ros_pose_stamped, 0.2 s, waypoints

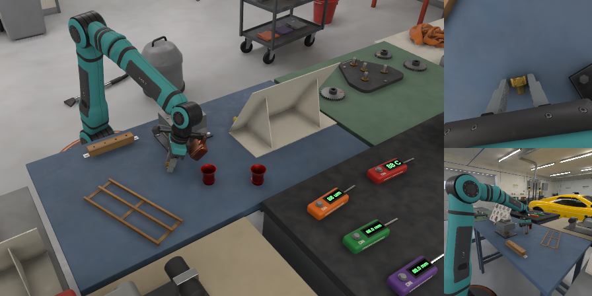R 571 329 16, 0 -34 -94, -100 -5 1, 34. Base. Camera 1762 332 1030, -77 12 -62, 16 99 0
pose: {position: {x: 0.5712, y: 0.3291, z: 0.0157}, orientation: {x: 0.715, y: -0.678, z: 0.120, w: 0.123}}
gripper: {position: 0.0345}
base: {forward: 0.0000, left: 0.0000, turn_left: 0.000}

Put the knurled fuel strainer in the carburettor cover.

pose: {position: {x: 0.5711, y: 0.3224, z: 0.0192}, orientation: {x: 0.724, y: -0.685, z: -0.060, w: -0.054}}
